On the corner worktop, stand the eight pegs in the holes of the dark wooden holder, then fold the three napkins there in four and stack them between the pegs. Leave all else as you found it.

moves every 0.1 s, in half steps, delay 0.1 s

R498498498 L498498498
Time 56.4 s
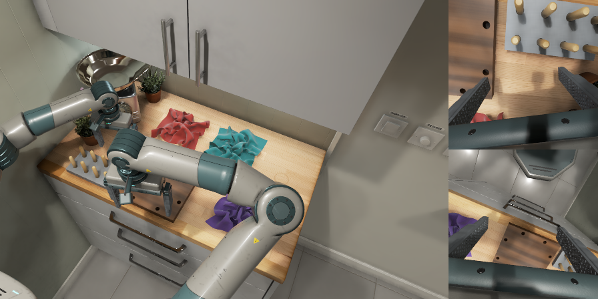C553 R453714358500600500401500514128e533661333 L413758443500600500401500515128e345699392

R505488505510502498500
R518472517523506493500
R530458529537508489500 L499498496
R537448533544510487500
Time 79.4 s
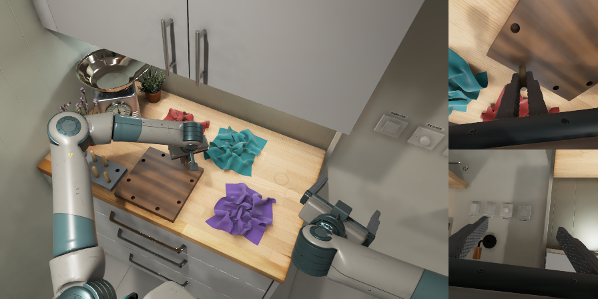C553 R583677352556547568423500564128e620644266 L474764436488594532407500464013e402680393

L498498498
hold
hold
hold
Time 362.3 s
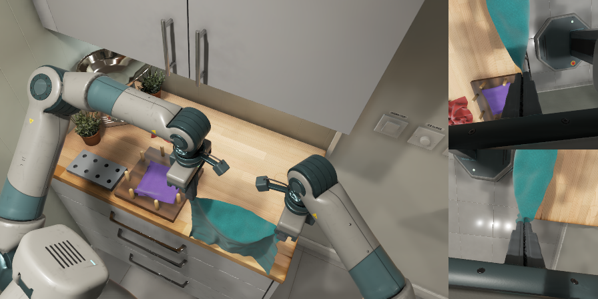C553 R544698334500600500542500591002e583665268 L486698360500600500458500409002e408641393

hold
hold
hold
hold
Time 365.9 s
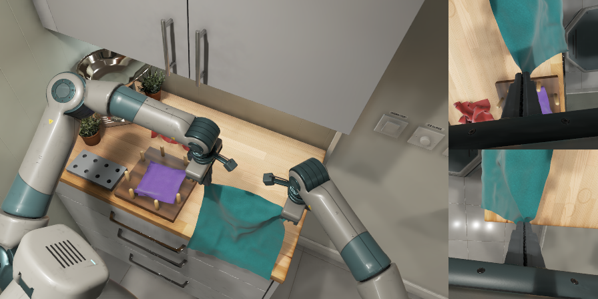C553 R557724362506599514542485589002e587675276 L496724388506599513458515410002e410654402

R525530564509500496500 L524530562509500496500
R524530562511500494500e500508529 L524532562509500496500
R522532559 L524532559509500496500
R521532555509500496500 L523532555509500496500
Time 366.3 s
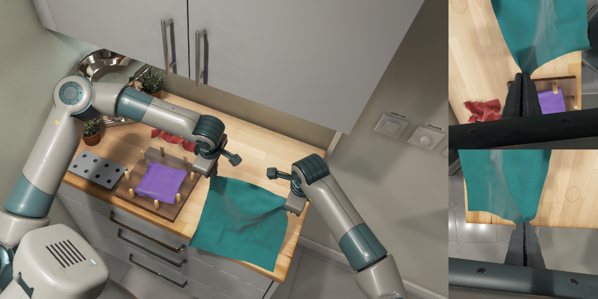C553 R561730372508598518542480589002e587676281 L501730399508598518458519411002e412657404

R521534553507500496500 L521534553507500496500
R521534553507500496500 L521536553507500496500
R520534551507500496500 L520536551507500495500
R520534551507500496500 L518536551
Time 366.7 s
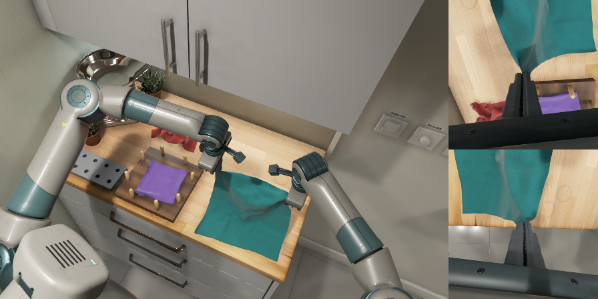C553 R565735381510597522541476588002e587678286 L505735407509597521459523412002e414662406

R517534548 L517534548506500497500
R516530542506500497500 L516530542506500497500
R510520529 L512520528
hold
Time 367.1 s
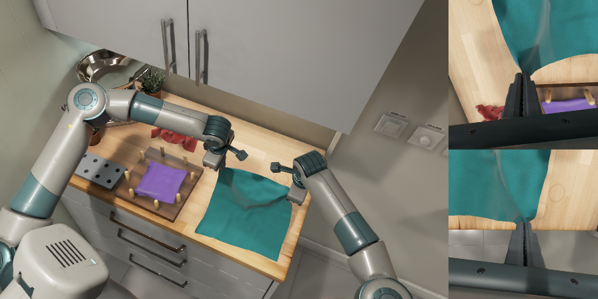C553 R568741388511596524541474587002e587681290 L508741415511596524459526413002e416666408

L499502504
R498498498502500500500
R498498498
hold
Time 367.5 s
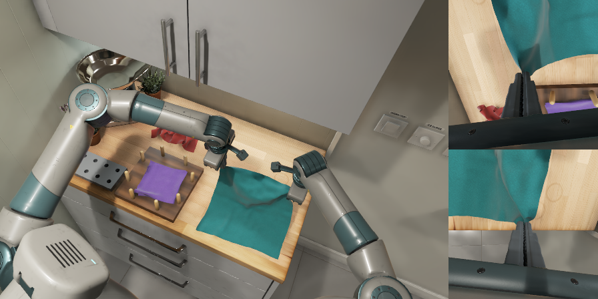C553 R569742389511596525541472587002e587681291 L509742416511596525459527413002e417667408

hold
hold
R506502497502500500500 L504496507504500497500
R513506491506500497500 L509496515506500497500
R515510485e508508476 L507498505507500496500
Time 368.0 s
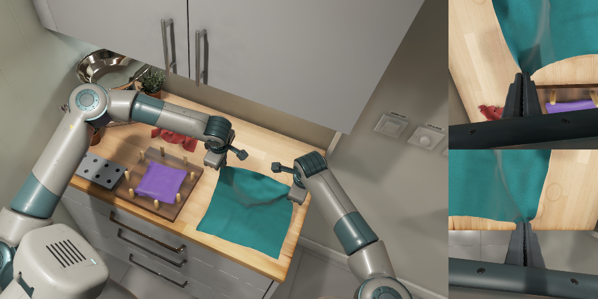C553 R569742390511596526541472587002e587682291 L509742417512596526459528413002e417667408

R512512477506500497500 L499500484
R502512471 L489502465
R493512463 L481502455
R486512460 L476504452
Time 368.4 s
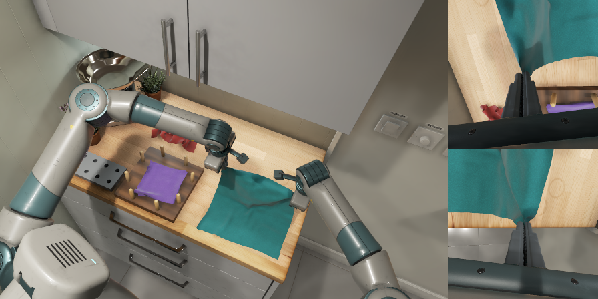C553 R572744386512595528540469586002e588683286 L509742415513595528460531414002e417667407

R484512458 L476506452e495486495
R482512459 L477506454
R484510462 L479504457
R486506472 L486502468
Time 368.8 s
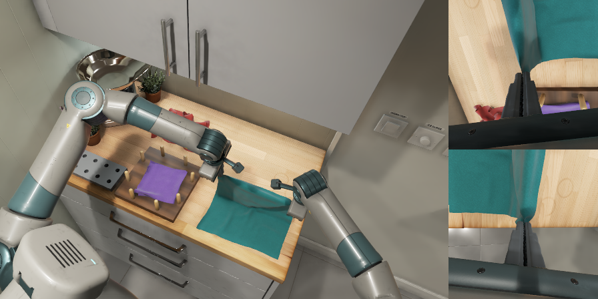C553 R569747380513595529541469586002e590685281 L506743407513595529460531414002e416664407

L490500482
R495500495
hold
hold
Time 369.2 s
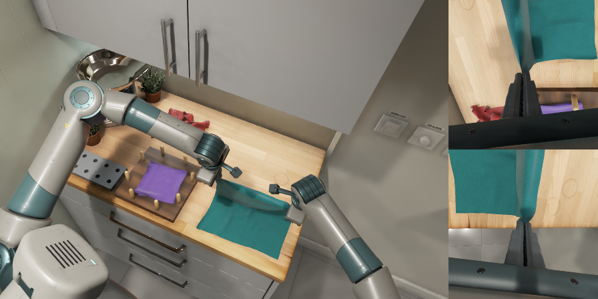C553 R568748377513595529540469586002e590686279 L505744404513595528460531414002e415663406

hold
R494506489 L491508487
R490514482 L488518478
R487524474502500500500 L483530467
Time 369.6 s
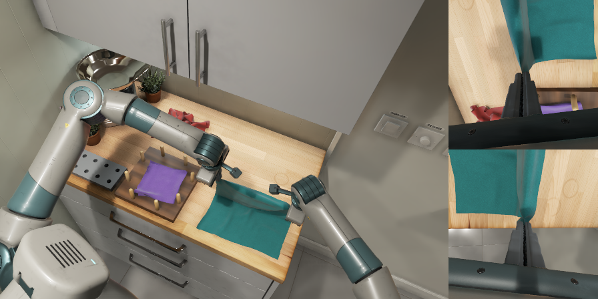C553 R568748377513595528540469586002e590686279 L505744404513595528460531414002e415663406

R484528471 L482532463502500500500
R484530469 L480536459
R484530469 L480536461
R484530469 L480536459
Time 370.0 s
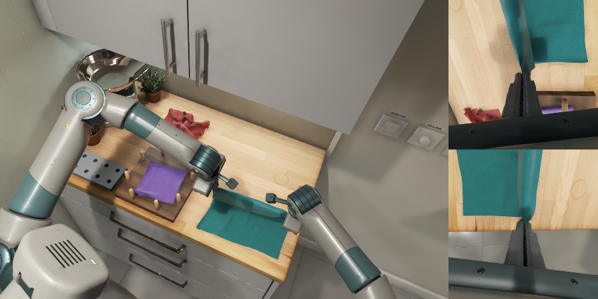C553 R566753372513595529540468586002e591689275 L502750398513595529460532414002e416664406

R484530469502500500500 L480536461
R484530469 L480536459
R483530467e502510477 L480536459502500500500
R484530469e502514481 L480534459
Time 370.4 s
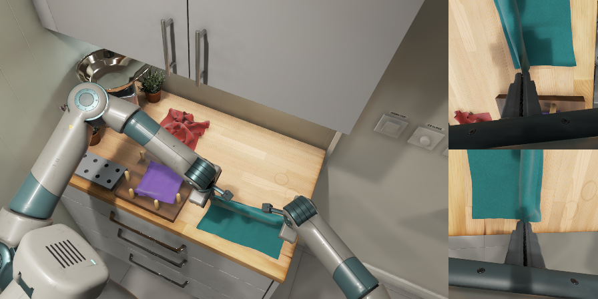C553 R564758368513594530540467585002e592692271 L499756392513595529460532414002e417665407

R484530469e502514481 L480534459
R484530469e504518479 L480534459
R484530469502500498500 L480536461
R484530469 L480536461
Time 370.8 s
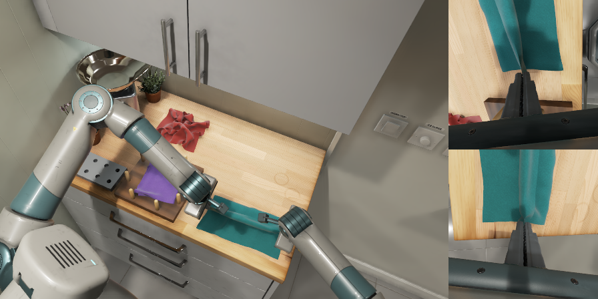C553 R562763363513594530540467585002e592694268 L497761386513594530460533415002e419666406

R484530469 L480536461502500498500
R484530469 L482536459e523510493
R484528469 L480536459
R486528470 L480534461
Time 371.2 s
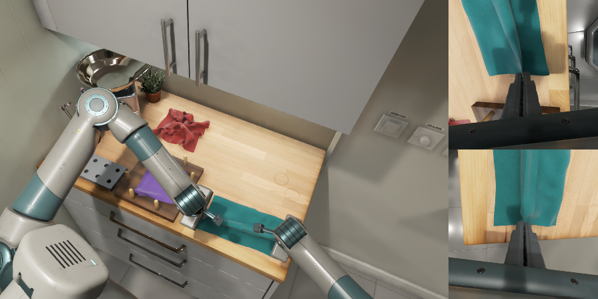C553 R560768358514594531540466585002e593697264 L494767380514594531460534415002e422668406

R486526472502500500500 L483530467
L487522476
R494508489
hold
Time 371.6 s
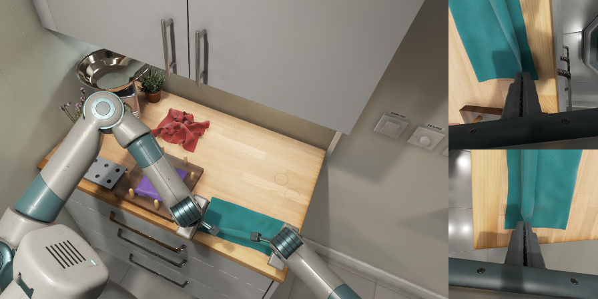C553 R558772354514594532540465585002e593700261 L492772375514594531460534415002e426670405

hold
R496498499
hold
R496498499500500500518 L498498498502500500518
hold
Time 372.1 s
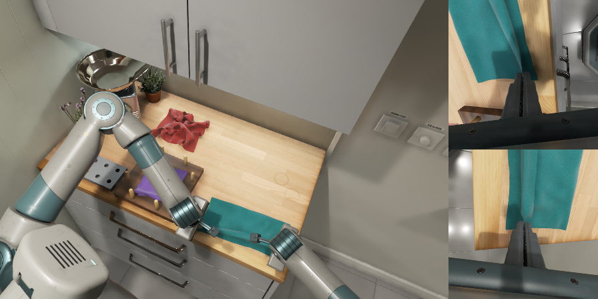C553 R558773354514594532540465585003e593700261 L492773375514594531460534415005e426670405

hold
hold
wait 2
R494500489487500505500 L494500491489500504500
R488502480474500511500 L490502482477500509500
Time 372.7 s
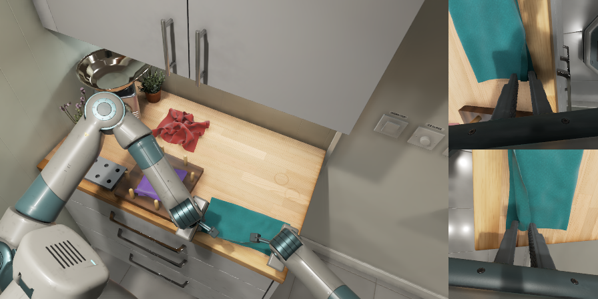C553 R558773354514594532540465585020e593700261 L492773375514594531460534415020e426670404

R482502471466500515500 L487504476468500512500
R479502467466500515500 L485504474468500514500
R479502465472500512500e498482529 L484500472470502514500
R479500463477500509500 L486494470474500511503
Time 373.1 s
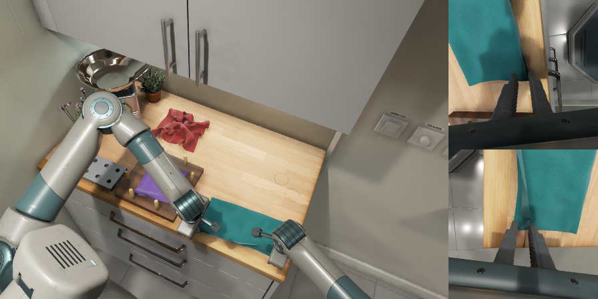C553 R556773351508598518542481589020e593698266 L490773372508598518458520411020e423674408

R481494463483500507500 L486488472479500508500
R481484467487500507505 L485478476483500505505
R485470474489500504500 L487468484487500505500
R489454484489500504504 L488458492491500504503e486486501
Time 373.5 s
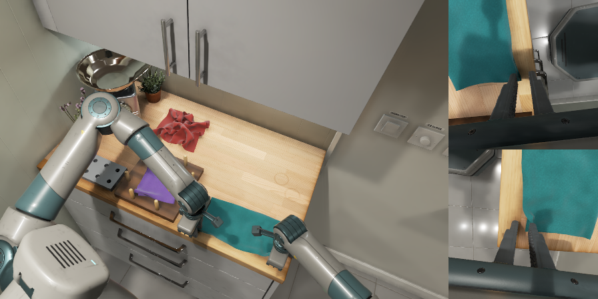C553 R553773345503600507542493590024e593696267 L488772368503600506457507410025e421677410

R492446491491500504500 L491454498493500504500e485480499
R495446495493500504500 L492454500494500503500
R497460494 L494466499
hold
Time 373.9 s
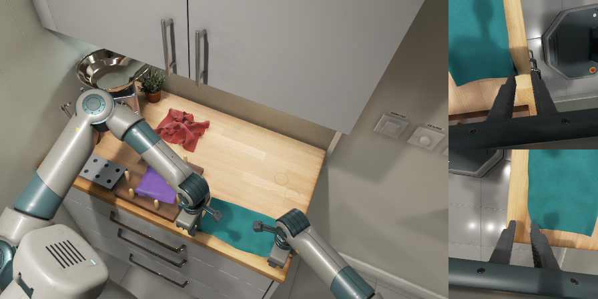C553 R552766343501600502543498590028e592693268 L487765367501600501457501410028e418674410

hold
hold
hold
hold
hold
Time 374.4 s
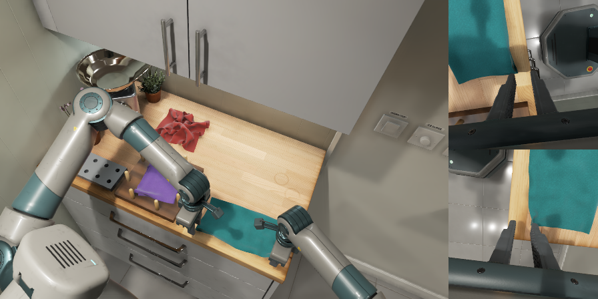C553 R552763343500600501543499590028e592692268 L487763367500600500457500410028e417673410

R499498504500490500500 L500500502500490500500
R502500510500478500500 L504500507500478500500
R503500516500466500500 L507500513500464500500
R504500520500458500500 L507500517500458500500
R504500520500456500500 L507500517500454498500
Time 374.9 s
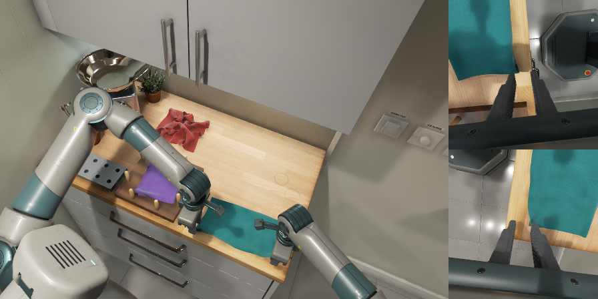C553 R553763344500600501534500594028e592693269 L488763368500600500466500406028e418672410

R504500520500454498500e498494523 L507502517500454498500
R506500519500454498500e498492521 L507502517500452500500
R506500519500454498500 L508502519500452500500
R506500519500454500500 L508500519500452500500
